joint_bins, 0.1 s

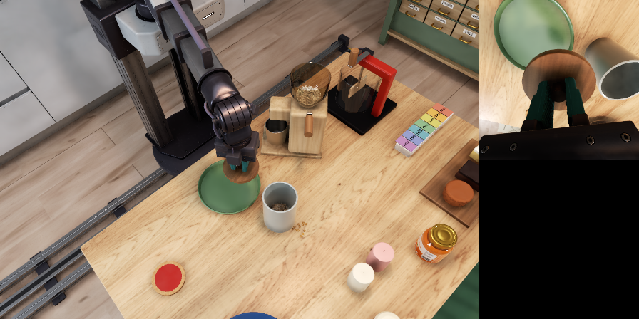R joints 17 101 128 0 -90 37, 655 -181 191, 1 0 -100, 80 60 1, 19. Torso joints 654. Camera 1071 -463 954, -46 31 -83, 65 75 -8

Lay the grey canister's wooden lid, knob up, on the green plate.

130 123 123 128 128 132 0 128
